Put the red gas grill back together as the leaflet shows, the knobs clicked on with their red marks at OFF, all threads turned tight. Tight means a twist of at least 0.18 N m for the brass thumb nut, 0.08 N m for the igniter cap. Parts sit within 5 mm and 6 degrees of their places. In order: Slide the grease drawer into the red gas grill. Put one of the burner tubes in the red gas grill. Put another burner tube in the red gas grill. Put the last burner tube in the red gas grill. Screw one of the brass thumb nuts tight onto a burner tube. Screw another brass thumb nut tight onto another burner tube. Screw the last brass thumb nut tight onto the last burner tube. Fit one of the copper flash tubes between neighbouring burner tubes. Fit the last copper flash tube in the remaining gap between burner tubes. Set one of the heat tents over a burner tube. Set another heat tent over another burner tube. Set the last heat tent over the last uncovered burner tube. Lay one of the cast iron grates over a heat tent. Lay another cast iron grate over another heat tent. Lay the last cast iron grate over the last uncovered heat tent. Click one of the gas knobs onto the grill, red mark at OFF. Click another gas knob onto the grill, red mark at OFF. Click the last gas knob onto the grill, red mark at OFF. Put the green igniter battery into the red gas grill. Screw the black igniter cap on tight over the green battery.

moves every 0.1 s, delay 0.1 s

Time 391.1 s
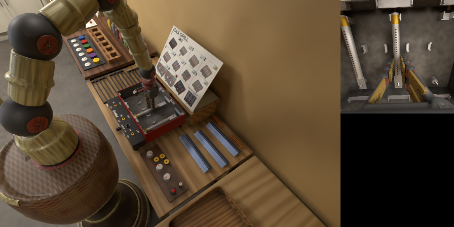C552 R473721434500600500447500585019e449554404

hold
hold
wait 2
R499486499
R499472499500499500500
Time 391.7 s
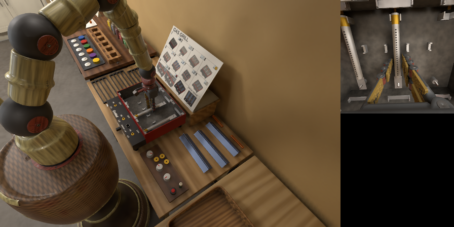C552 R473721434500600500447500585028e449554404

R498453501501494500500
R494443503501486501497
R486441512502472501500
R476449520502459503500
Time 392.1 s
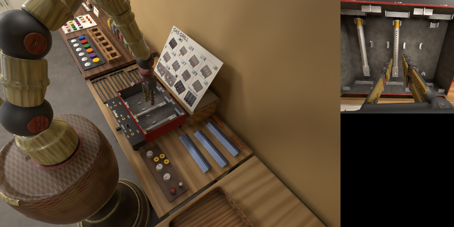C552 R471703436499600501437499578028e444542398

R467464528502451504500
R463476532501447504500
R460489532500446505500
R459495532500445505500
